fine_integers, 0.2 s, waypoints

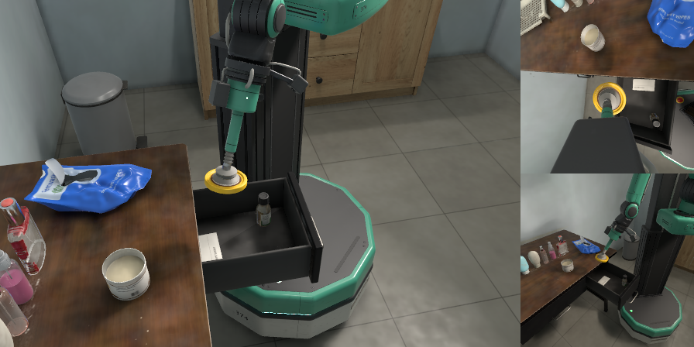R 117 -449 842, 6 -49 -87, -77 52 -36, 0. Camera 467 -859 1348, -42 62 -67, 83 56 -1
11669,-44886,84247,12624,-25977,7291,0

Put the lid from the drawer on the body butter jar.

10365,-49837,84967,12284,-26547,6257,0
